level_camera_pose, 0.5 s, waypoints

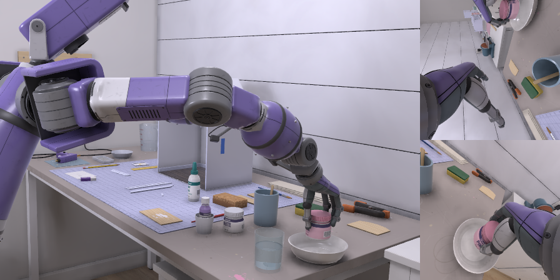R 287 387 1172, 1 100 0, 80 -1 60, 52, tips 15 12 124, 21 78 125, 4 79 126, -12 72 122. L 209 241 1452, 57 51 64, -75 0 67, 71, tips 15 12 123, 15 -104 124, 7 -44 74, -10 -40 66. Camera 482, 0 16 99, 100 -3 0
R572597543501600500580499560052t500500500i500500500m500500500r500500500 L552560613557551564425500567071t500500500i500500500m500500500r500500500

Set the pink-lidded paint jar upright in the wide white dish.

R572606543501600500580499560037t501520497i499487498m500492498 Lt500499500i500498500
